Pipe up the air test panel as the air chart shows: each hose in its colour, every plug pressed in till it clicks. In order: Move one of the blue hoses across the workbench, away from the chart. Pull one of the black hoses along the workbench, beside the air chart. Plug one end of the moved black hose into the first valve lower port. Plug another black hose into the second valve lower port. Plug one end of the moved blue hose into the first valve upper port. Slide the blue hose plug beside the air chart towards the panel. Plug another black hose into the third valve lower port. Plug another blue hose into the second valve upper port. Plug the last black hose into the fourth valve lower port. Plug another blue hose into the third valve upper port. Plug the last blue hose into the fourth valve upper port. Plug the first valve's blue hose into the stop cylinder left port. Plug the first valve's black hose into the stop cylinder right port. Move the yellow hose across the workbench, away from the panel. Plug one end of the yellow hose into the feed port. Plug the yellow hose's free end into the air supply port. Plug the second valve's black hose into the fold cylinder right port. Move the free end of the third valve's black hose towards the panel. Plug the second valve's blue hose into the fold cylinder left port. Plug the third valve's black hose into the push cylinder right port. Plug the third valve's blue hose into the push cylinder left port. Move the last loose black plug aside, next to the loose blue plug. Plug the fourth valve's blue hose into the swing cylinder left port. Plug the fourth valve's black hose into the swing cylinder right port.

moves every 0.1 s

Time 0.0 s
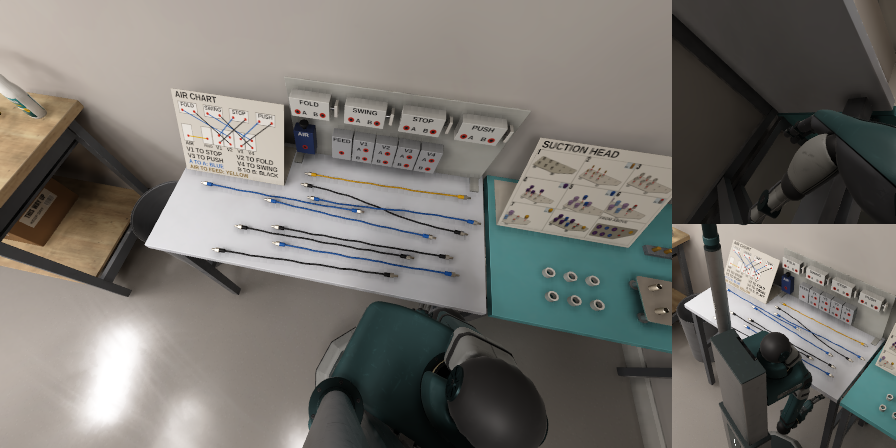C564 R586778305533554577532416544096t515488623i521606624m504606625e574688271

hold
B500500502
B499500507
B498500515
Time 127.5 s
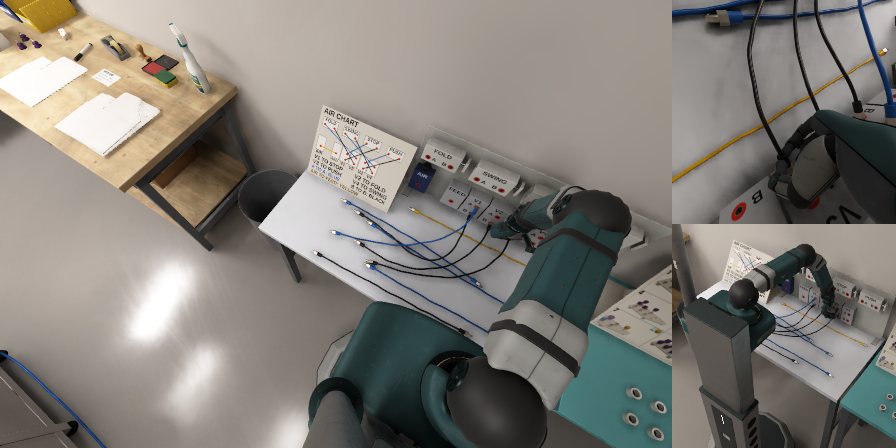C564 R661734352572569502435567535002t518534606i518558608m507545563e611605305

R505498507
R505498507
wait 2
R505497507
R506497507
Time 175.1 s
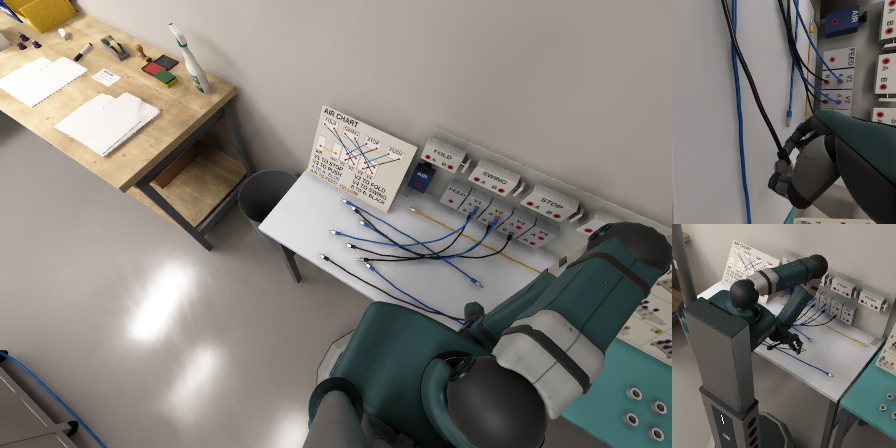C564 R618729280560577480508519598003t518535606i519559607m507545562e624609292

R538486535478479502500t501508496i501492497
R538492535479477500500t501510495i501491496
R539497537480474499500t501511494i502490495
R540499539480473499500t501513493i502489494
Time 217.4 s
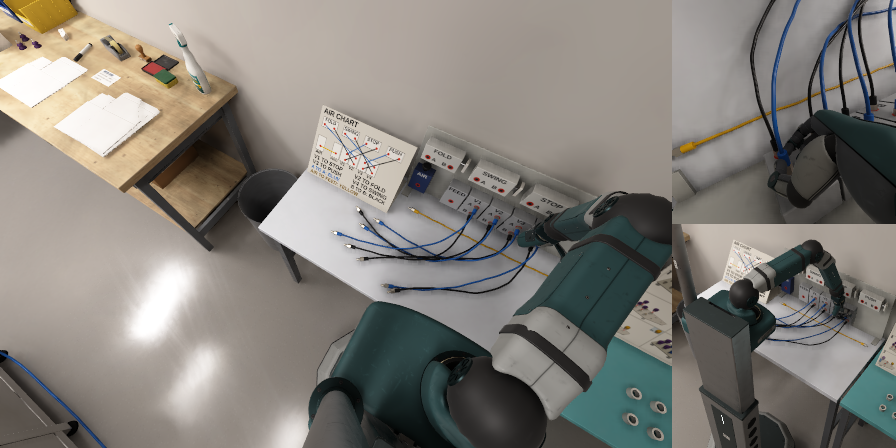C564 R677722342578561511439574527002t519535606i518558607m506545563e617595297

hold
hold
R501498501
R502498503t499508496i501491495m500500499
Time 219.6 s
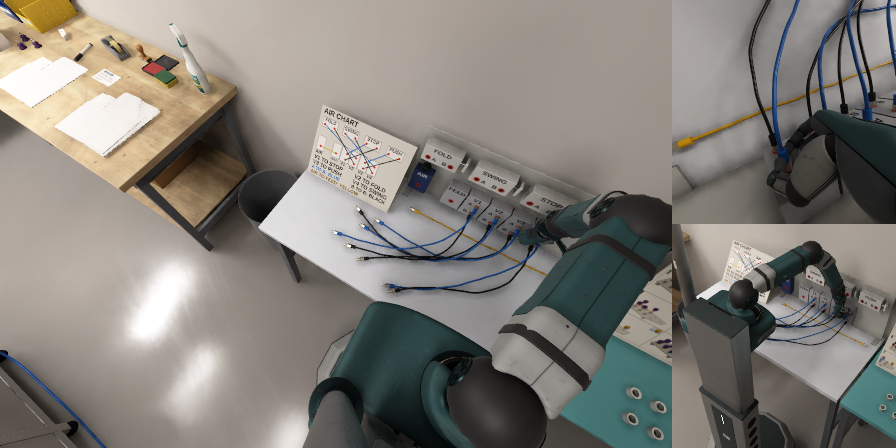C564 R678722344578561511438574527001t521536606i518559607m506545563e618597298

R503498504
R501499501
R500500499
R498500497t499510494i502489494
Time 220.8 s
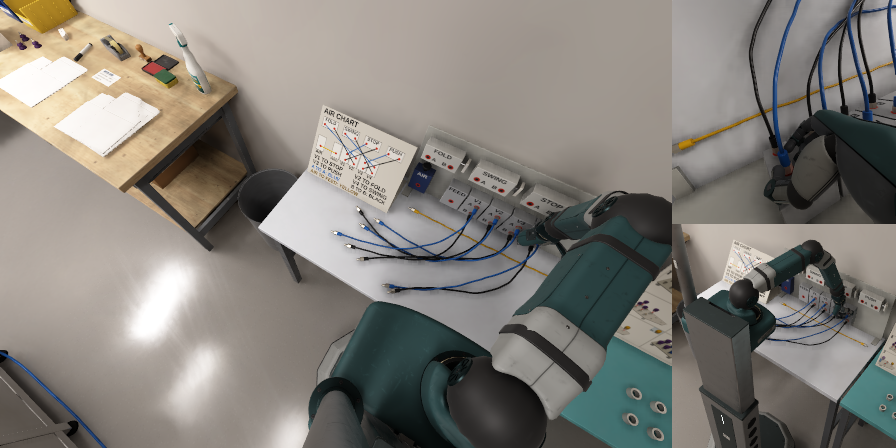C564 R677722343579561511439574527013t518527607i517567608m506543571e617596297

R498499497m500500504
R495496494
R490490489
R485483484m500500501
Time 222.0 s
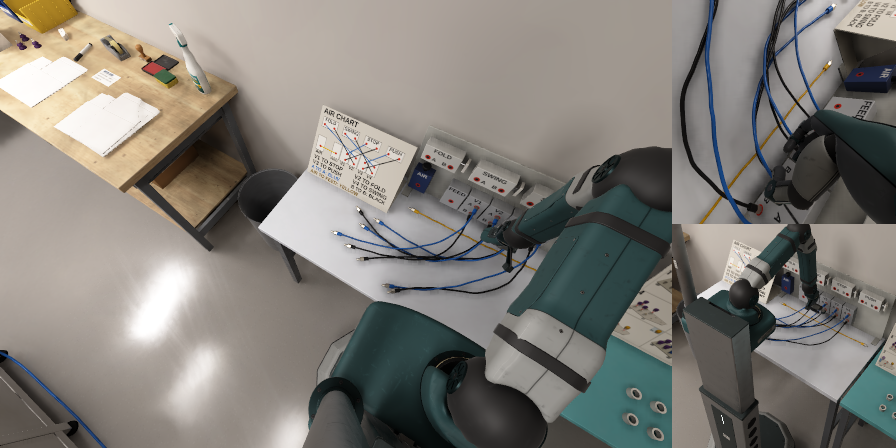C564 R636714337569572494451553569013t517527607i518567607m506543574e603575301

R441511510513521512500
R440511510513521513500
R440510510513520514500
R440510509513520515500
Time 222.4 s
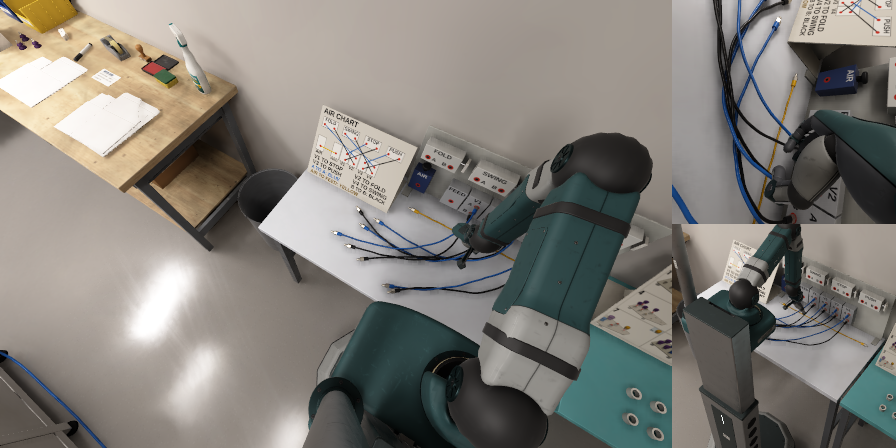C564 R612719340552585490468530590013t517527607i518567607m506543574e592577308

R440510509512519516500
R440510509512519517500
R440509509511518518500
R439509508511517519500
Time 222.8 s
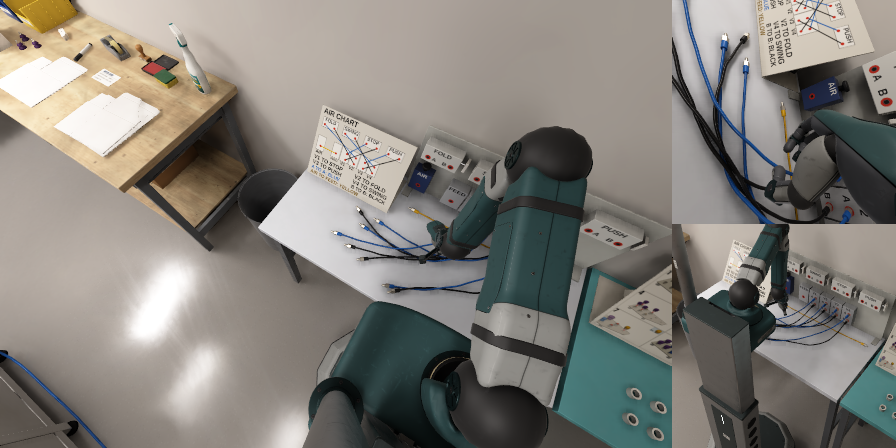C564 R586724344527596494489509599013t517527607i518567607m506543574e580581315

R440508509510517520500
R440508509509516521500
R440508509508516522500
R440508508507515523500
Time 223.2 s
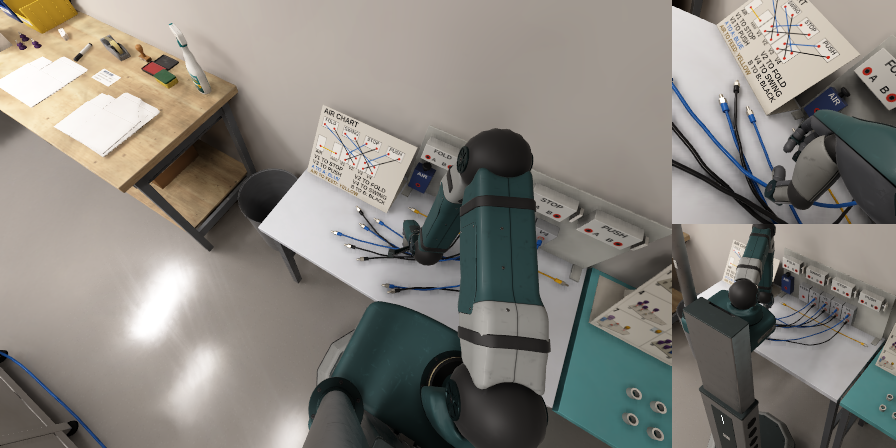C564 R561727348496600504513497599013t517527607i518567607m506543574e565587320

R440508508506514523500
R441509508505512522500
R444511507503507518500
R447513507501503514500
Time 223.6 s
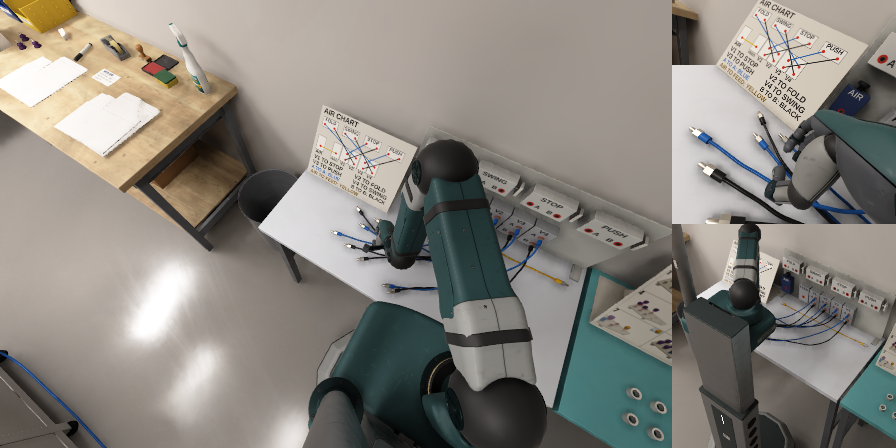C564 R536731351470595511527497596013t517527607i518567607m506543574e549594322

R452514506501500511500
R457514505500499508500
R468511504500498505500
R479507503500499503500
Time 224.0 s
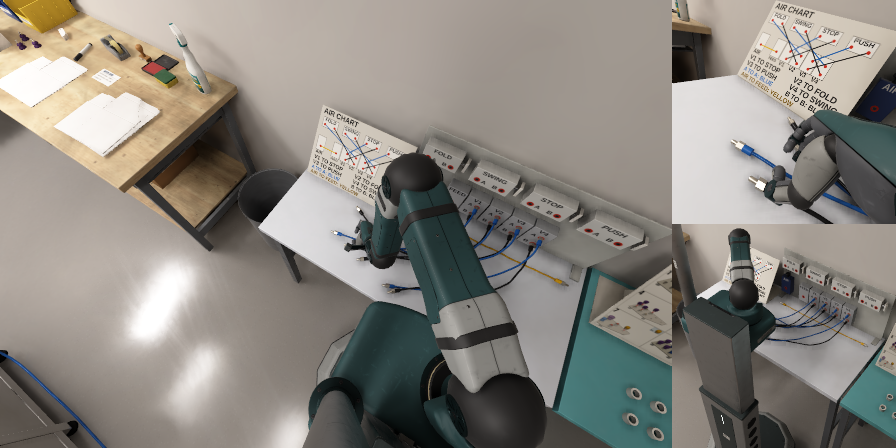C564 R521736354460591511526500597013t517527607i518567607m506543574e538601321

R490503501
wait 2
R500500499500500500500
hold
R500500500
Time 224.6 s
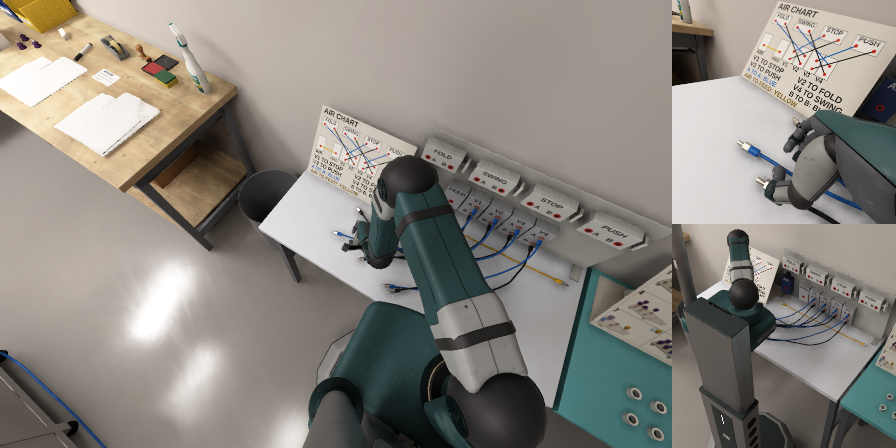C564 R519737354459591511526500597013t517527607i518567607m506543574e536602321

R497502503501500501500t500502499i500499500
R490506508502502504500t500505498i500496499m500500498
R483511513502503507500t500502500i500499500m500501500
R477515518503504509500t501504499i501496499m500500498
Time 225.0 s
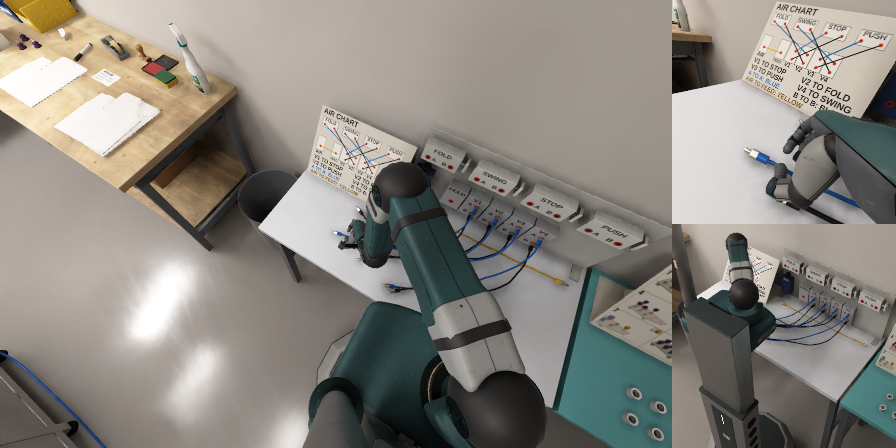C564 R513740358453587514529500596009t517530606i518565607m507544573e534607320

R478518517503504509500t500499500i500499500m500500501
R486519511502503506500t500502499i500496499m500500499
R494517505501502503500t500499500i500500501m500500501
R498513502t500499501i500501501
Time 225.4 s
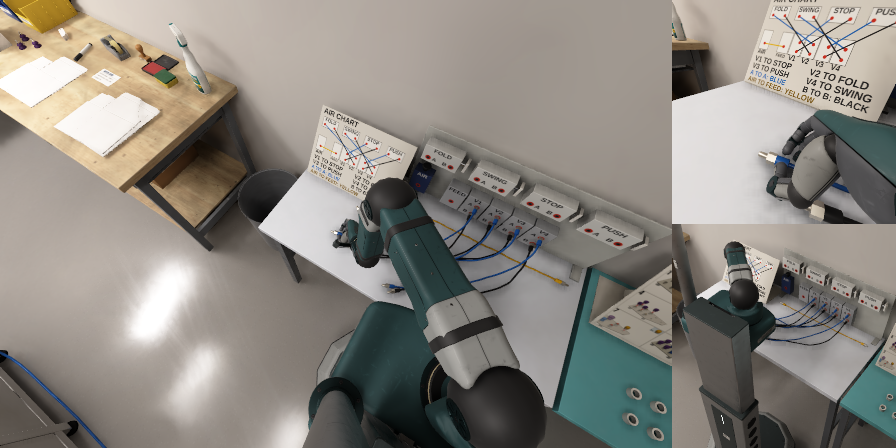C564 R508747362447583518532500595007t518531605i518562607m507543573e531617319

R500509500
R500504500500500500500
Rm500500501
Ri499501501
Rt500504501i500496501
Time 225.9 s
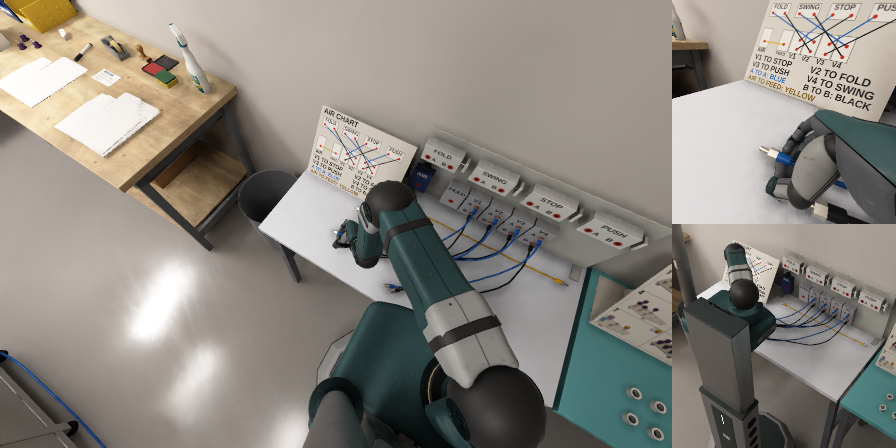C564 R507748363447583518532500595008t518530606i518563607m507543574e531619319

hold
Ri501495500
R500502499t499501499i500498499
Rt500507496i501493496m500500498
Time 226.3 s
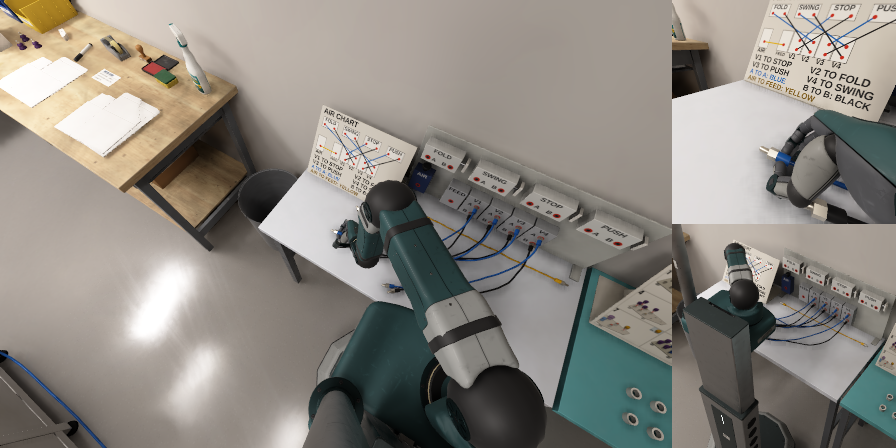C564 R508748363447583518532500595004t518532607i518560608m507543574e531619319

Rt501513493i502488493m500500497
Rt501515493i503486493m500500497
Rm500500497
Rm500500497
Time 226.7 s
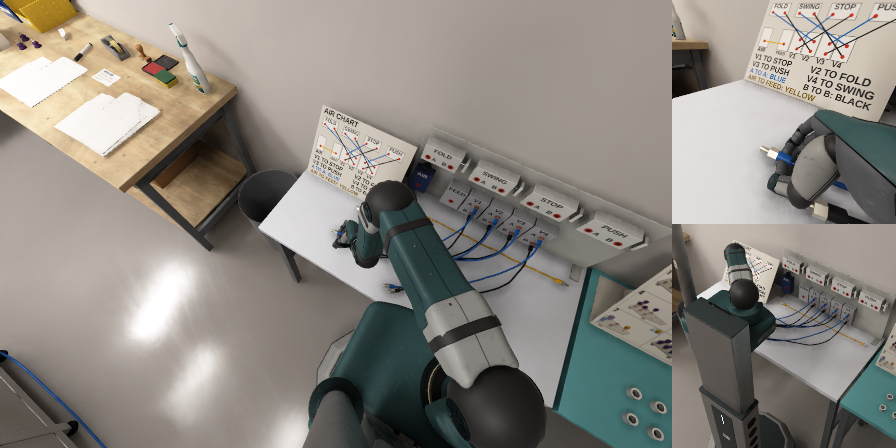C564 R507748363447583518532500595002t518534606i519558606m507543570e531619319

R500501499501502502500m500500497
R501501499503504506500t501514493m500500497
R501502499504506509500
R500503499504507510500m500500497
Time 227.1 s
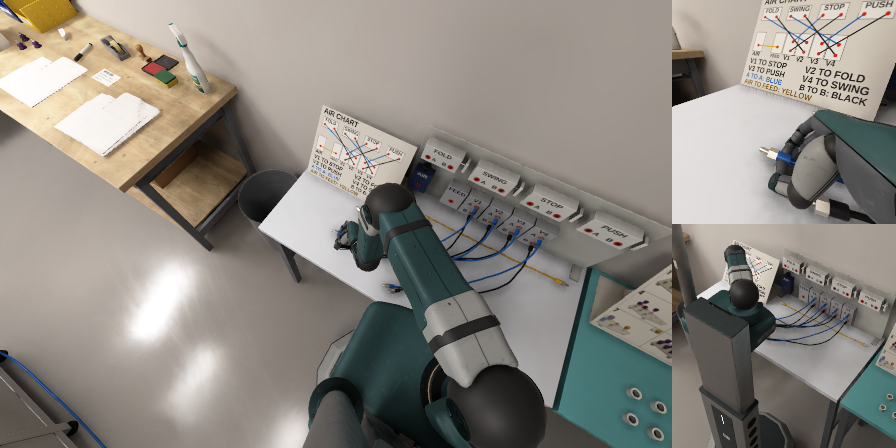C564 R507748363442578523537500593001t518534606i519558607m507544567e531621319

R500503499503505508500
R500501500
R501498500t502514492i503487493m500501498
R502493499
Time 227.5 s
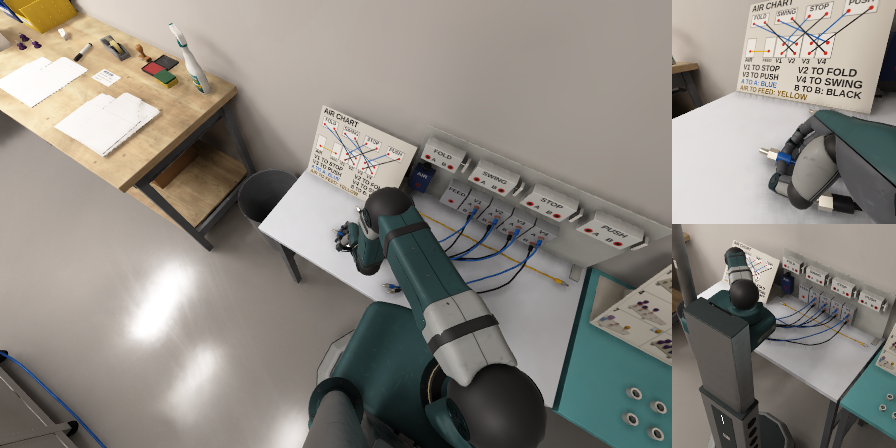C564 R507748363438573528541500591001t517534606i519558607m507544565e531624319

R505484499500501500500t502513493i503488494m500501498
R508473499500502501500t501509496i501492497
R514468497498503500500t501506497i499494498
R522467495495505499500t502507497
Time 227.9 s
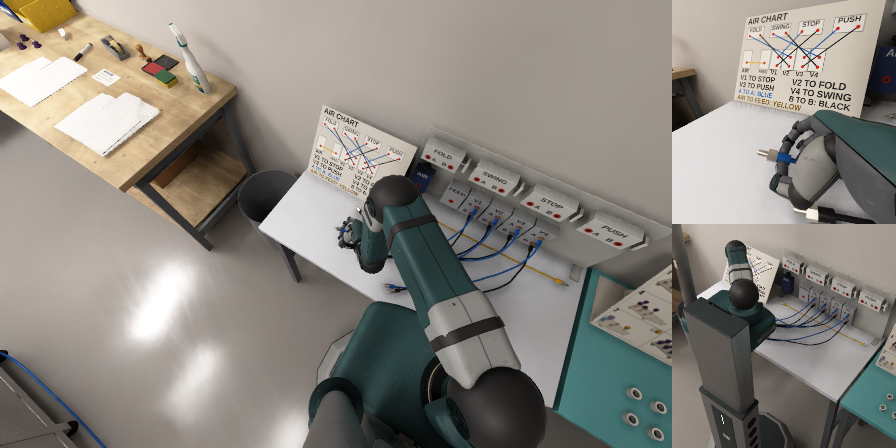C564 R511738362438573529543501590002t516534606i520558607m507545562e533613320

R533469493492507499500t502509495i500492496
R545472491489511499500t502511494i502490495
R554475490487515501500t502513493i502489494
R560477489487519504500t502514492i503488493
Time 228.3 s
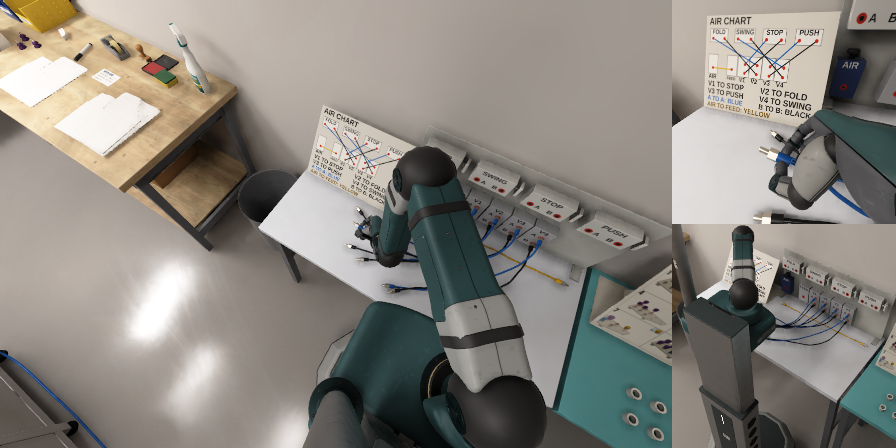C564 R528726358443577527557513581002t517534606i518557607m507545562e544596321

R562478488489522506500t502515491i503487492
R561479487491523507500
R560480488492524508500
R560481488493525508500t501515492
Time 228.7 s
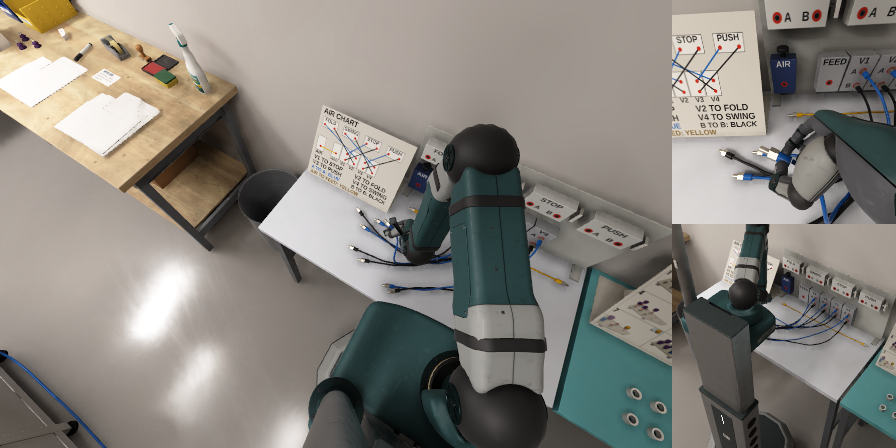C564 R553717354445576535577530556002t517534606i519557607m507545562e561583319

R560481488494525508500
R560480488494525508500
R560480489495525508500
R560480488495525508500
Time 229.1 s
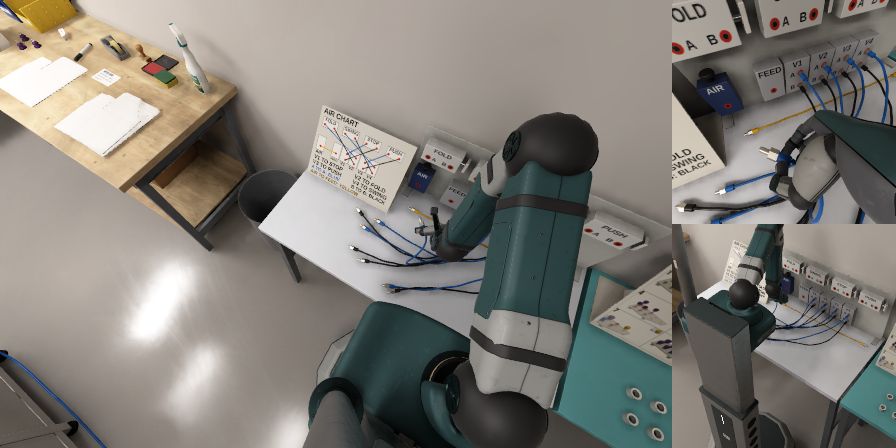C564 R577709349451573548587543523002t516534606i519557607m507545562e576572312

R560480488495526508500
R560480488496526508500
R560480488496525508500
R560480488496524508500
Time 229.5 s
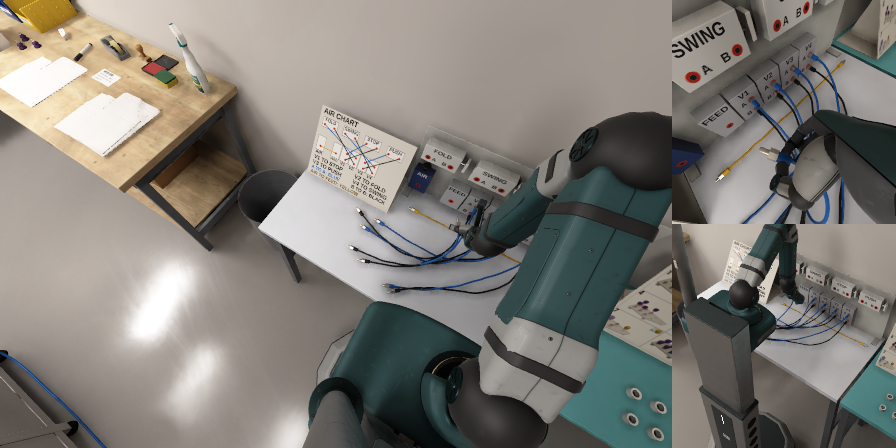C564 R601700345463571560583554488002t516534606i519557607m507545562e588562301

R562480488497524507500
R564479487498523506500
R562480489498520505500
R557483493499516503500
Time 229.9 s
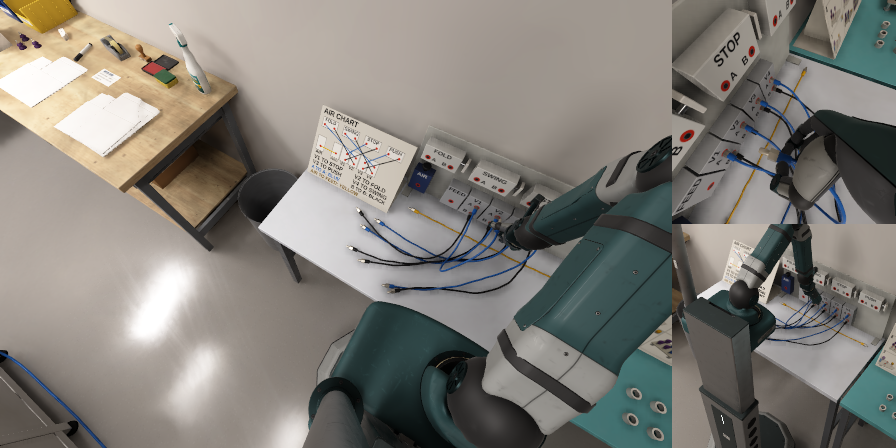C564 R626691341477570568569561461002t516534606i519557607m507545562e597556291

R547490501499511502500t501514492i503486492
R535497510
R526503517500502500500
R520505521500500500500
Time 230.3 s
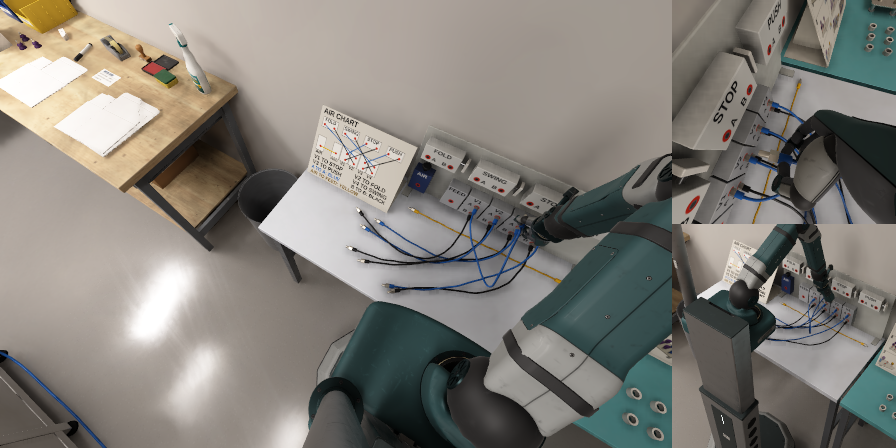C564 R642689345482570569564562454001t514535606i519557607m507545562e602559289

R515505519t503512494i503487492
R510504513t503513493i503486491
R505502507
Rt502510496i502489494
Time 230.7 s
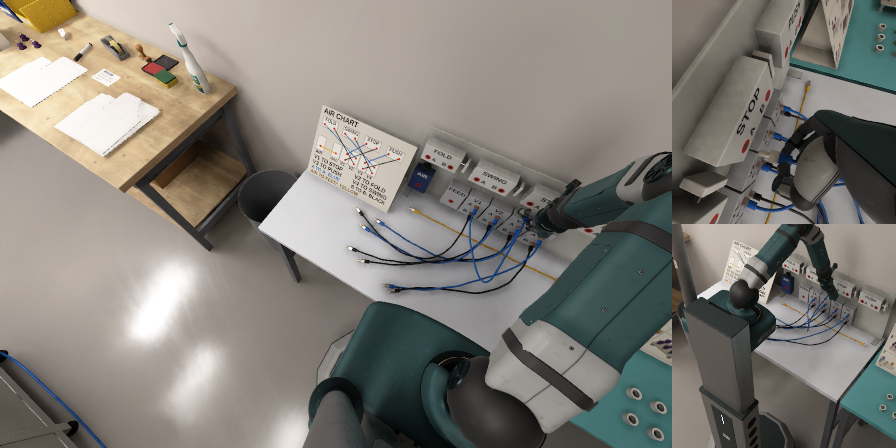C564 R646691351482570569564562454001t514535606i519557607m507545562e604563291

Rt502505498i501494497
hold
hold
hold
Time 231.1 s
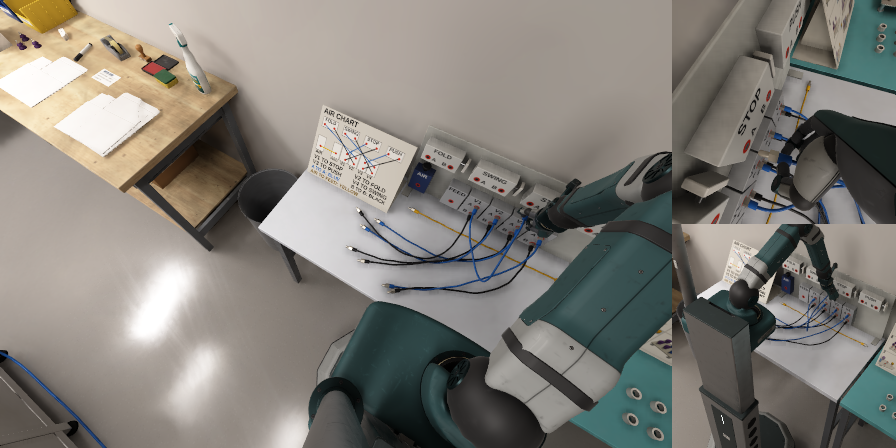C564 R646691351482570569564562454002t514534606i518558607m507545562e604563292

hold
R501500502499501501500
R503500504498503503500
R503500504498503503500
R503500505498503503500
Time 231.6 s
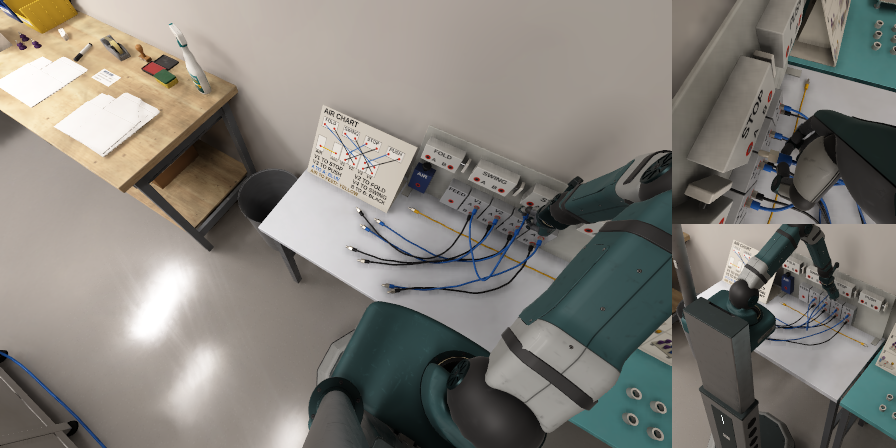C564 R647691352482571568560563451002t514534606i518558607m507545562e604564292

R503500505498503503500
R503500505498503503500
R503500504498502502500
R503500504499501501500
